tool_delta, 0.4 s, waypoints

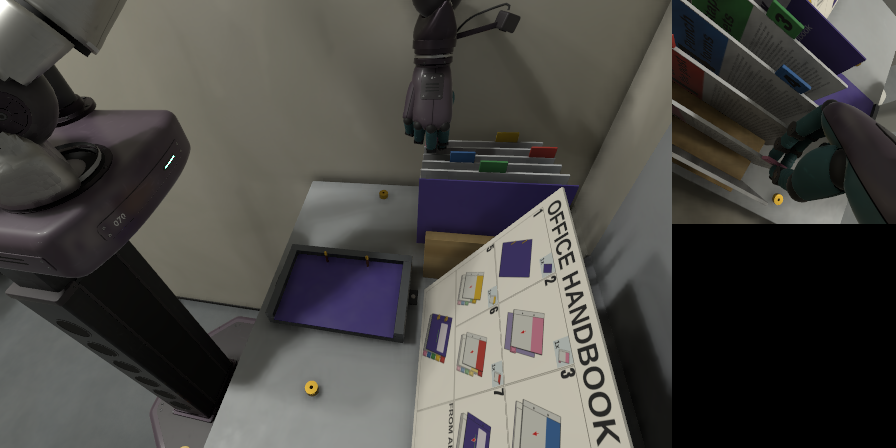R 132 400 564, 7 95 31, -22 32 -92, 1, tips 15 39 124, 23 54 125, 6 54 124, -10 40 64, -21 40 57. Base. Camera 586, -10 72 68, 99 13 0

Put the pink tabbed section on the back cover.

R470502499500500500499t501514495i499494498m500495498r500500495l500500497 B500500500
